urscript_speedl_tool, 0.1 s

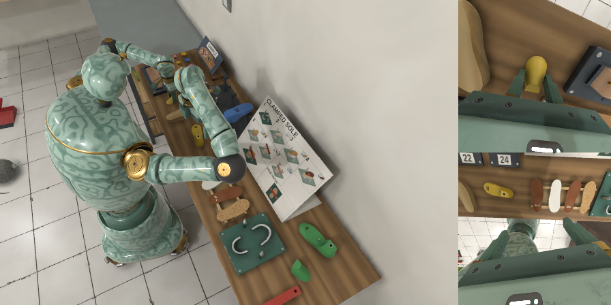R -118 767 650, 0 100 0, 66 0 -75, 110. L -297 1037 1068, -1 100 -1, -52 0 85, 37. Base. Camera 1059, 0 82 57, 100 0 0

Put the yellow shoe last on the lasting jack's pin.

speedl(in_tool([0.000, 0.000, 0.000, 0.00, 0.00, 0.00]), a=5) # right
rq_move(0) # right
speedl(in_tool([0.056, -0.109, -0.170, 0.00, 0.01, 0.77]), a=5) # left
rq_move(255) # left
set_base([0.000, 0.000, 0.00])
